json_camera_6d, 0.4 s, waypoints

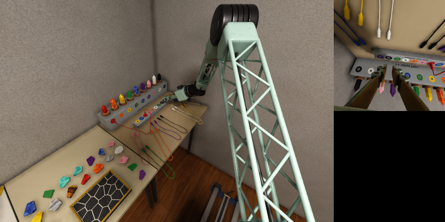R -1 -114 1160, -65 12 75, -60 51 -61, 22. Base. Head -2 40. Camera 774, 0 -77 -64
{"arm": {"position": [-0.001, -0.114, 1.160], "rotation": [0.458, 0.850, 0.261, -0.602, 0.512, -0.612], "gripper": 0.022}, "base": [0.000, 0.000, 0.000], "head": [-0.036, 0.697]}

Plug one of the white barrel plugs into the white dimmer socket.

{"arm": {"position": [0.070, -0.046, 1.173], "rotation": [0.449, 0.860, 0.244, -0.634, 0.499, -0.591], "gripper": 0.022}, "base": [0.000, 0.000, 0.000], "head": [-0.035, 0.697]}
